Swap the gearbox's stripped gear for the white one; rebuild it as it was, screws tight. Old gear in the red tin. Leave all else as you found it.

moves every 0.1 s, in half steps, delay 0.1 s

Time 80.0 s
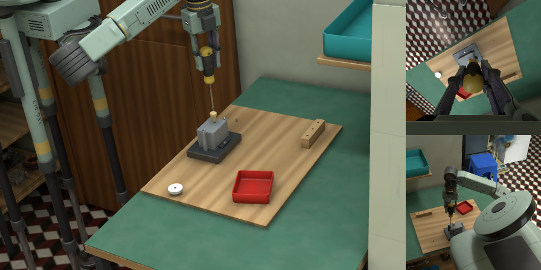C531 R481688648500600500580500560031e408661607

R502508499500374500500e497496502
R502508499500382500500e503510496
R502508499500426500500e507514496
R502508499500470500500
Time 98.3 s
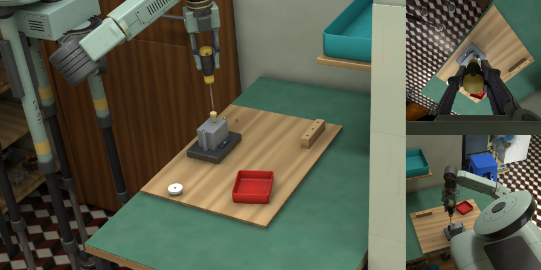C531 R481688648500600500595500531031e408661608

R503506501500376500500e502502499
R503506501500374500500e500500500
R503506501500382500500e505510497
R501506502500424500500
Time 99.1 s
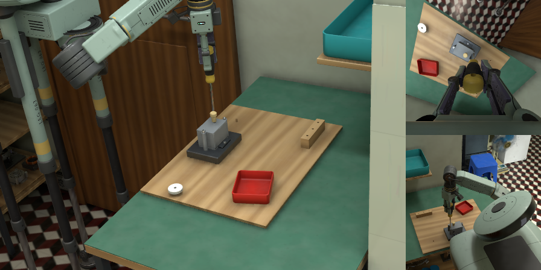C531 R482688648500600500503500600031e409662607

R502498499
R500490500
R500488500
R500490500500508500500
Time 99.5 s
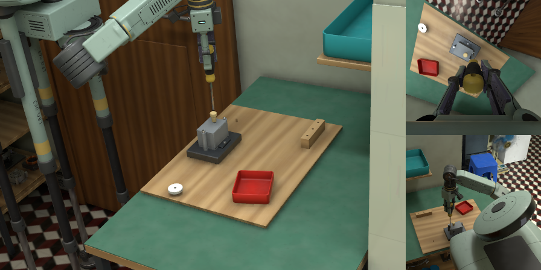C531 R482687648500600500503500600031e410662607

R499490498500546500500
R499488498500590500500e469448519
R501486497500614500500e463434528
R502486499500616500500e476452523
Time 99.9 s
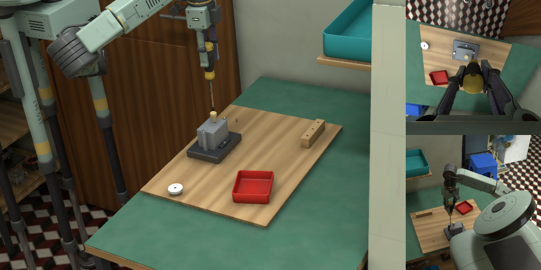C531 R482685648500600500544500590031e407656609

R505490497500618500500e491480509
R503494498499616498500e497492504
R506498494500616500500e503500501
R508498493500618500500e504502500
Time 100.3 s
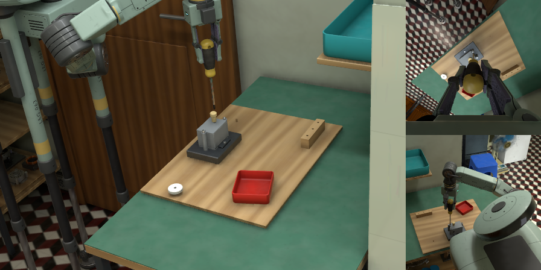C531 R483683647500600500596500527031e404649613

R510500494500616500500e508504498
R509500495499614498500e503498501
R508500493499616498500e504502500
R511500491500618500500e507502501
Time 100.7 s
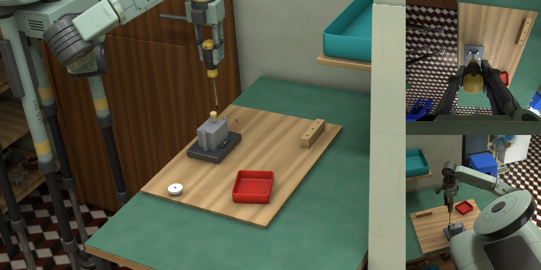C531 R484683646500600500585500447031e405650613

R511500491502618499500e506498503
R513500495500618500500e506496503
R511500496500618500500e509502500
R510500497500616500500e511508496
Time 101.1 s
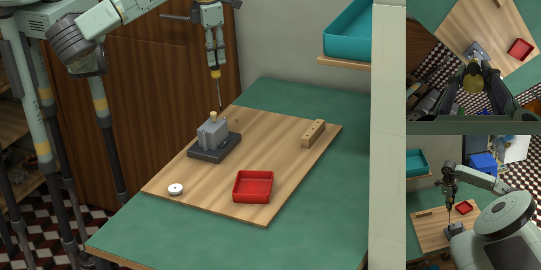C531 R487683645500600500517500401031e406649613

R509500495500618500500e506504499
R507500496500616500500e507502501
R505504497500616500500e505506497
R503508501499616498500e498496501
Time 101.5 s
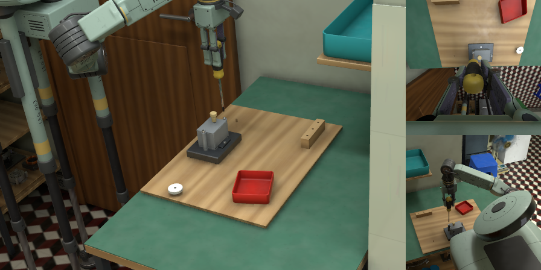C531 R489683644500600500437500422031e408650613

R502510499500616500500e497498502
R501508502500616500500e499504498
R501510502500618500500e501504497
R500510500500608500500e503506496
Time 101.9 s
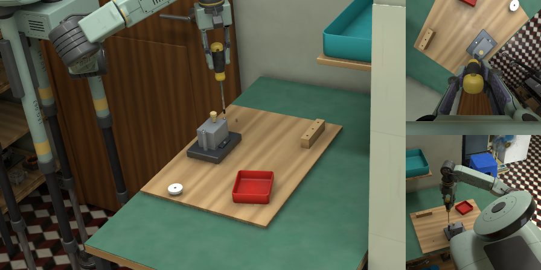C531 R489685644500600500400500494031e408651613

R500506500500572500500e503506496
R500502500500528500500
hold
hold
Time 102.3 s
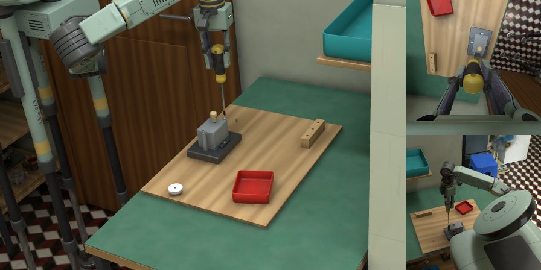C531 R489686644500600500407500536031e409651612

R499504503
R499508503
R499510503
R498510501500494500500
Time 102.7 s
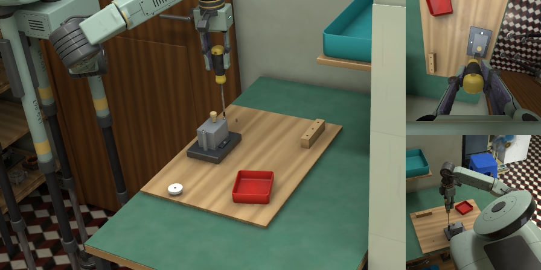C531 R489687644500600500406500535031e408651612

R498508501500456500500
R498504501500412500500
R502506499501388502500
R501506497501382502500e519542485
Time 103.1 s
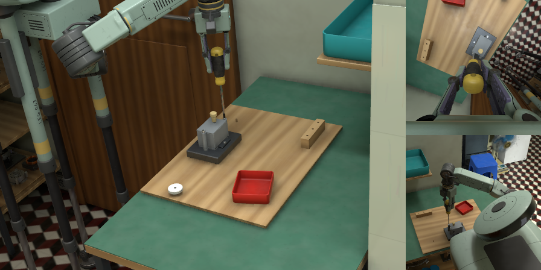C531 R489688645500600499400500495031e410655610

R501506497501386502500e505522493
R497508499500386500500e494506497
R497508499500382500500e492500498
R499508498500382500500e498508497
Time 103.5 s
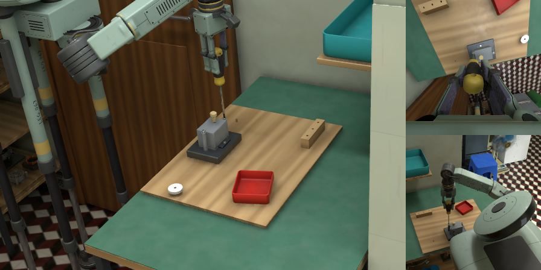C531 R488688644500600499436500423031e412660609

R503506496501384502500e497502499
R503506496501386502500e499504498
R499506498500384500500e498504497
R501506497500384500500e496504497
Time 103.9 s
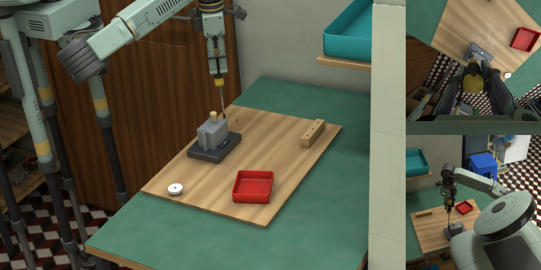C531 R488689644500600500514500401031e412660609

R501506497500382500500e501506497
R501506497500382500500e497502499
R502506499500382500500e501506497
R502506499500382500500e499504498
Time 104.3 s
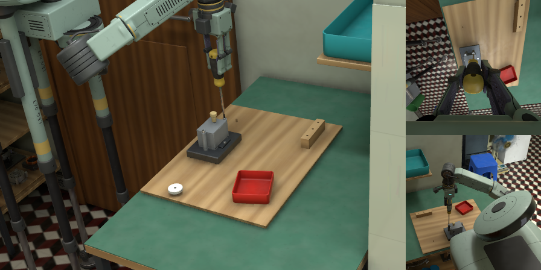C531 R488689644500600500582500443031e412661608

R502506499500382500500e500500500
R505506497501386502500e502504499
R505506497501384502500e500500500
R502506499500382500500e502504499
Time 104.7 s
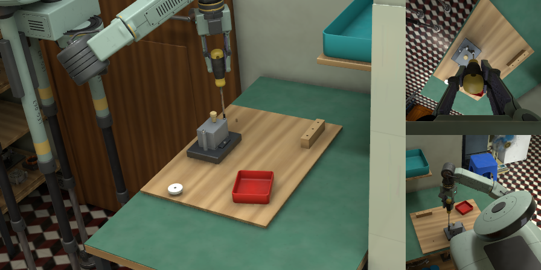C531 R489689643500600500597500523031e412661608

R499506503499382498500e499504498
R503506501500382500500e500500500
R504506500501384502500e503504498
R504506500501390502500e505510497
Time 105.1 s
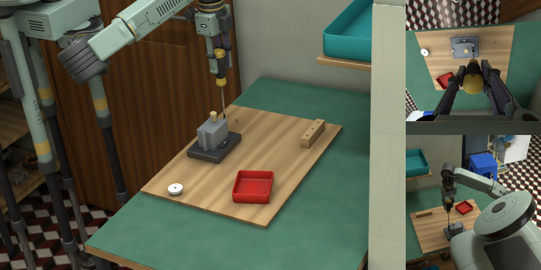C531 R489689644500600500549500587031e413661608

R501506502500428500500
R500506500
hold
hold
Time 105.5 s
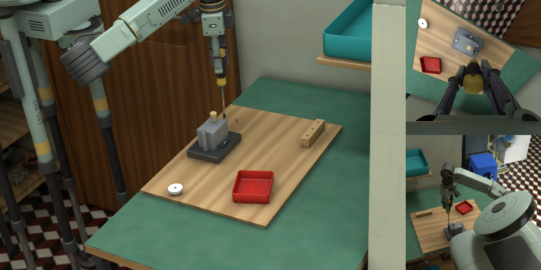C531 R489689644500600500509500600031e414662608

R500496500500500500500
R500488500
R500486500
R500490500500508500500
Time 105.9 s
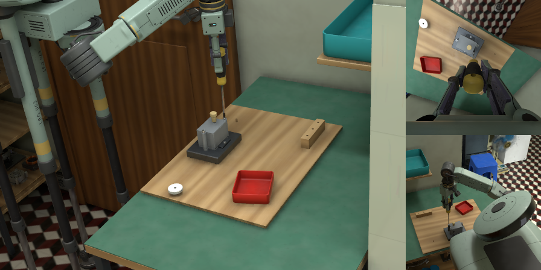C531 R489687644500600500509500600031e414662608

R500496500500548500500e486474508
R499500498500594500500
R498500497500618500500
R499498498500626500500e476462515
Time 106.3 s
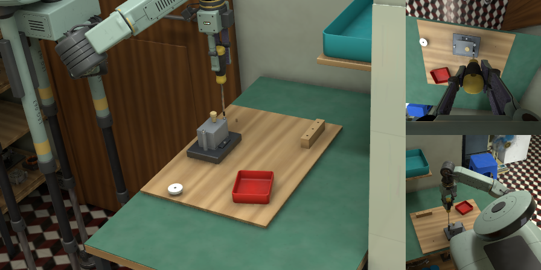C531 R489687644500600500551500586031e411657610

R500498500500624500500e485476510
R498500501499626498500e490490503
R497500502499624498500e495502498
R496498497502624499500e496500500
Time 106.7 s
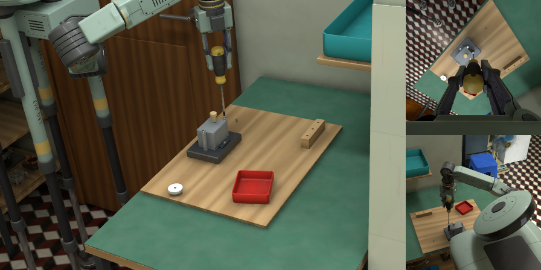C531 R489687643500600500599500515031e408651612

R496500500502626499500e497496502
R498500501500626500500e497498499
R499500503500624500500e500498500
R499500503500626500500e497494504
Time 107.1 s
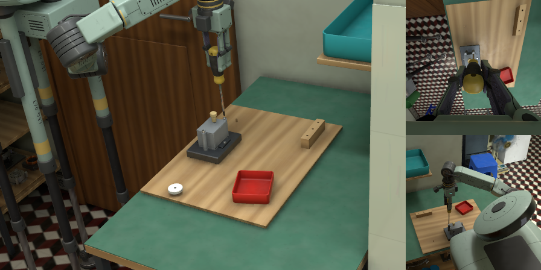C531 R488687644500600500573500432031e407651612

R499500503500624500500e499498503
R501498502500622500500e505508497
R503500501500624500500e505506497
R501500502500624500500e498496501
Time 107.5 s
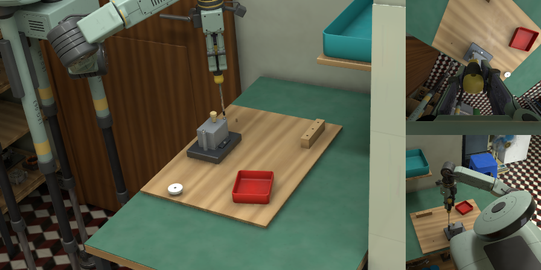C531 R488686644500600500493500400031e407651612

R501500502500626500500e498496501
R501498502500622500500e503506498
R503500501500622500500e503506498
R503500501500626500500e501498502
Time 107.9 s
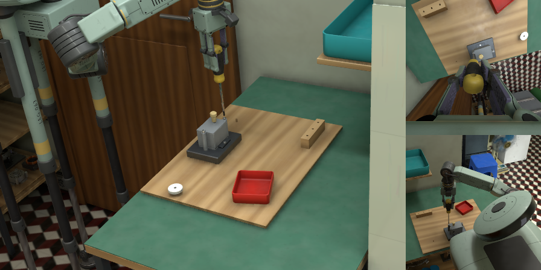C531 R489687644500600500418500443031e408651612

R502500499500624500500e500498500
R502500499500618500500e506510494
R502500499500576500500e508514493
hold
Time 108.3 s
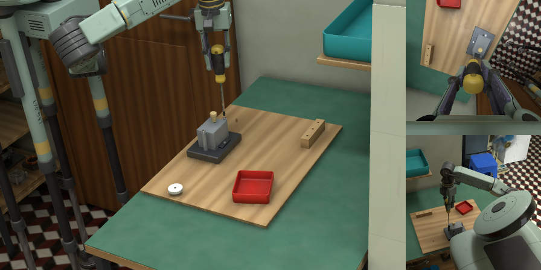C531 R489687644500600500403500524031e408651612

hold
R498498501500500500500
hold
R500500500
R501504502
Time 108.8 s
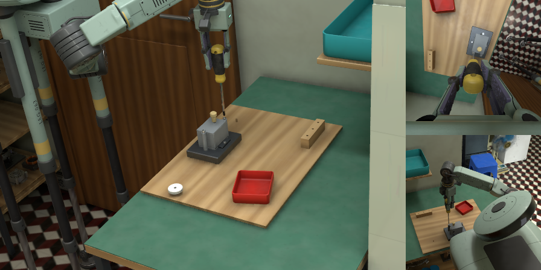C531 R489687644500600500404500529031e409652612

R499508503
R499510503
R498508501500492500500
R498506501500450500500
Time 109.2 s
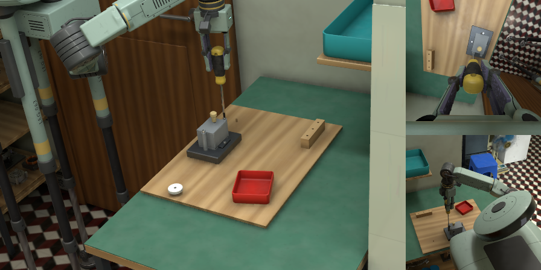C531 R489688645500600500404500528031e409653612

R497506502500406500500
R498506501501380502500
R497506499501374502500e514532488
R499506498501376502500e498508497
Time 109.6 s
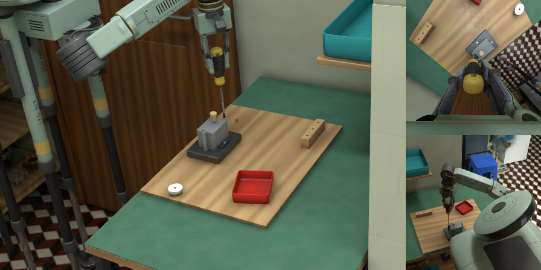C531 R488689645500600499407500463031e412659609

R496506497500376500500e495506496
R496506497500374500500e498508497
R501506497501374502500e495500498
R501506497501374502500e501508497
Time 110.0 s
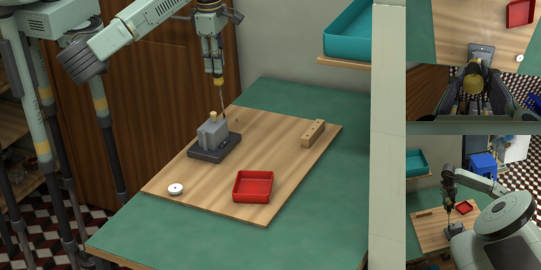C531 R488689644501600499471500404031e412661608

R501506497501378502500e501508497
R503508496501374502500e495502498
R502508495503376501500e495500498
R503508496503376501500e498504497
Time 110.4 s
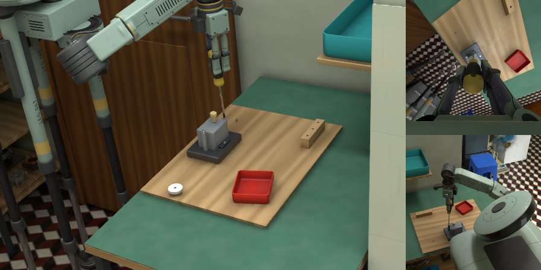C531 R488689644500600499556499417031e412661608

R504508500501374502500e497500499
R501508502500376500500e498498501
R501508502500374500500e501508497
R503508501501376502500e503506498
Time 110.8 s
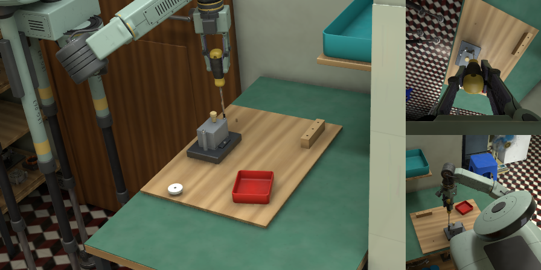C531 R488688644501600499600499493031e412660608

R506508499502376503500e504504500
R504508500502376503500e502502499
R501508502501376502500e502504499
R502508503501374502500e504512495
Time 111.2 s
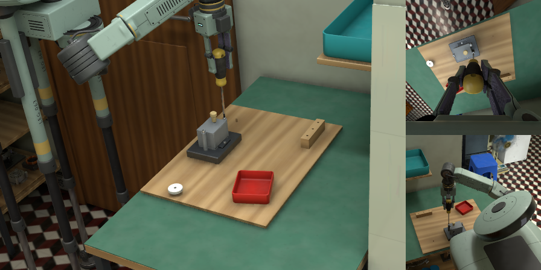C531 R489688644500600499568500573031e413660609

R501508502501382502500e502504499
R501508502501422502500e497494502
hold
hold
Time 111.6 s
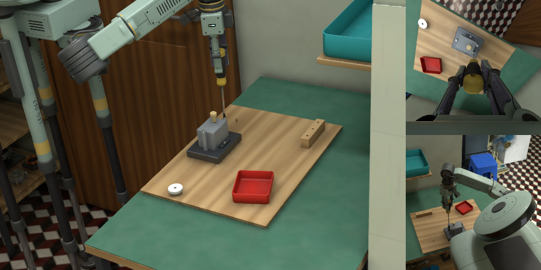C531 R489688644501600499508501600031e413660609

hold
R499498498
R500490500
R500486500
R502490499501508502500
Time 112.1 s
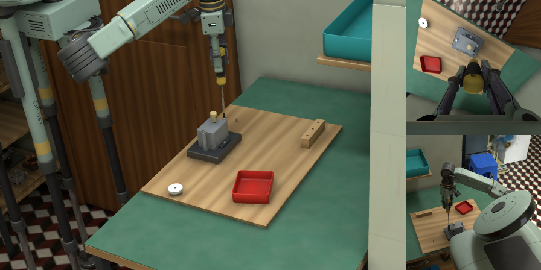C531 R489687644500600500508500600031e412660609

R499496498500550500500
R498500497500594500500e475456516
R498498497500620500500
R499498498500626500500e480470513
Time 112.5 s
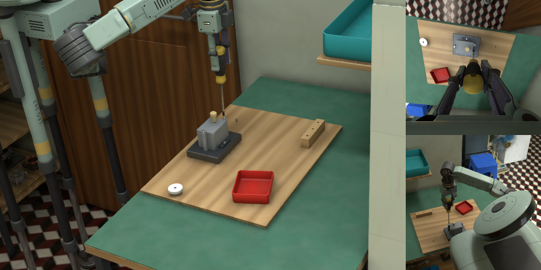C531 R489687644500600500550500586031e410655611

R497500499499624498500e493498499
R497500499499624498500e494502497
R496498497502622499500e494496501
R495500498502622499500e496500500
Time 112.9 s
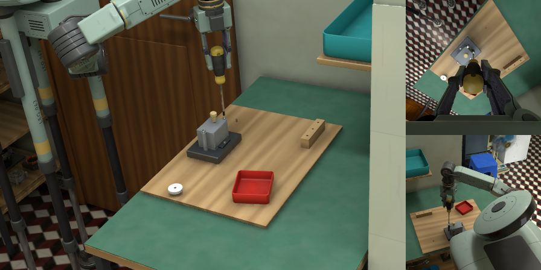C531 R488687643500600500599500514031e408651612

R497500502500624500500e497500499
R497500502500624500500e497494502
R497500504500622500500e498496501
R499500503500624500500e498500501
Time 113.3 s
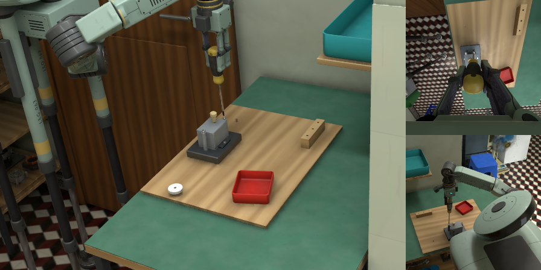C531 R488687643500600500574500432031e407650612

R500500504500624500500e502504499
R500500504500624500500e501498502
R502498503500624500500e500500500
R501498502500624500500e505506497
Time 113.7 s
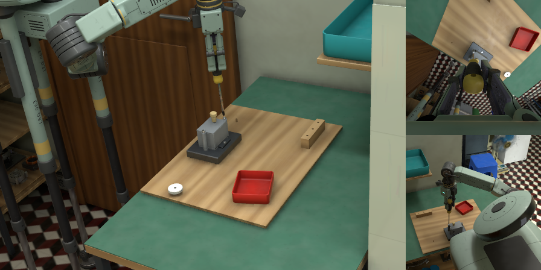C531 R488687644500600500494500400031e407650613

R501500502500626500500e505506497
R501500502500624500500e503502498
R503500501500626500500e503498501
R504500500500624500500e504502500
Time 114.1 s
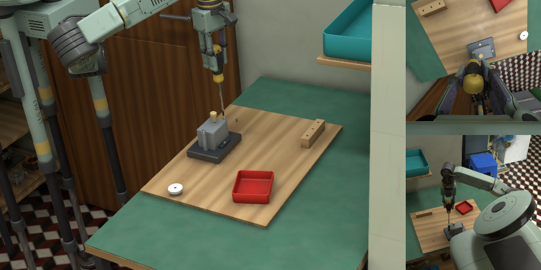C531 R488686645500600500418500442031e407651612

R504500500500626500500e503500501
R503500501500614500500e499496503
R501498502500574500500
hold
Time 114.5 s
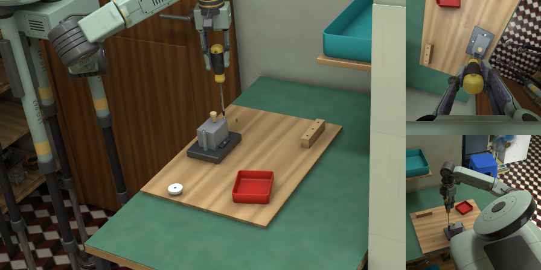C531 R489687645500600500403500523031e408650613

hold
R500500500500500500500
hold
R500500500
R502504499
R502508499
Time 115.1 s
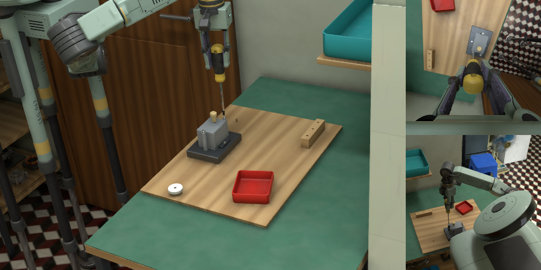C531 R489686645500600500404500528031e408649613

R502510499
R500510500500492500500
R497506499500452500500e512532484
R497506502500406500500
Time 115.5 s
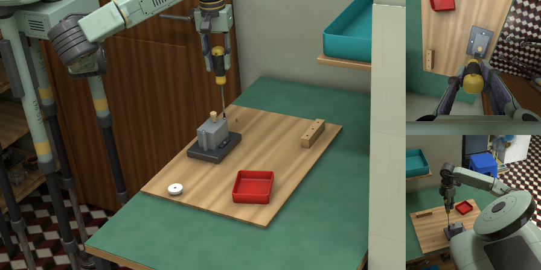C531 R489688645500600500404500526031e408650613

R496506500500382500500
R496508500500374500500e516542484
R498508497501376502500e506524490
R498508497501376502500e500508496
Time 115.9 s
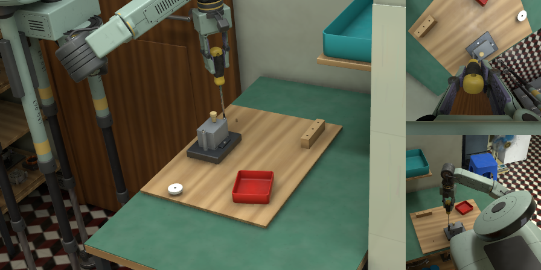C531 R488688645501600499412500453031e412660609

R500508496501374502500e498506497
R497508495500372500500e501508497
R499508498498376501500e497502499
R499508498498376501500e496498500
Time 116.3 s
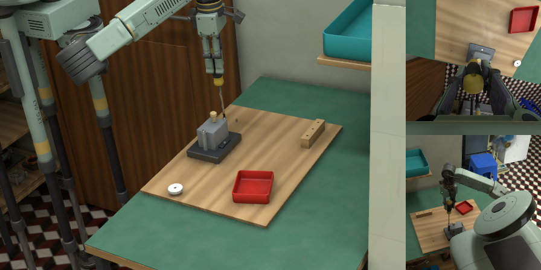C531 R488688644501600500481500402031e412661608

R503508496499376503500e500500500
R502508492501374502500e500500500
R503508494501376502500e502502499
R503508498498376501500e503506498
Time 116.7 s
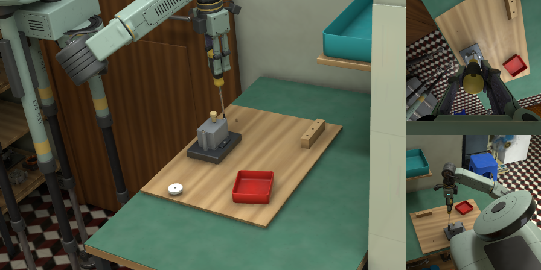C531 R488688643500600500565500424031e411661608

R504508500498374501500e503500501
R504508500498374501500e499494503
R503508498500376500500e502504499
R503508498500374500500e502504499
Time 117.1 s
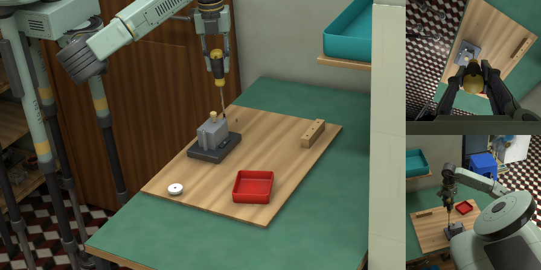C531 R488688643500600500600500502031e412660608

R507508501499374503500e503500501
R504508503498376501500e504502500
R505508504498376501500e502502499
R501508502500382500500e503508498
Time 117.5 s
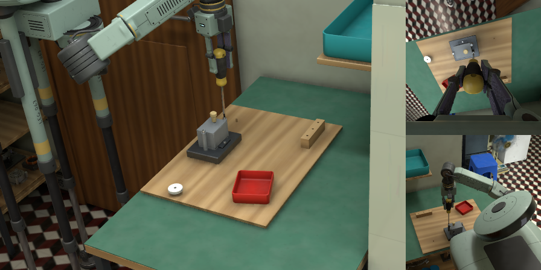C531 R489688643500600500561500579031e413660609

R500508500500426500500e505510497
R500508500500470500500
hold
hold
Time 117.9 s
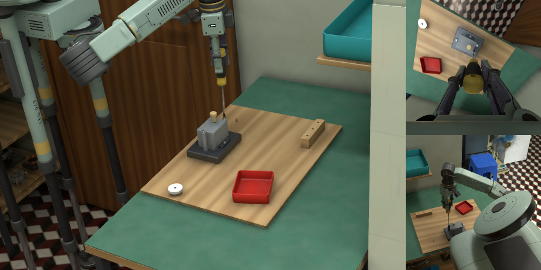C531 R489688644501600500510500600031e413662608

R500498500
R500490500
R500486500
R500490500500508500500
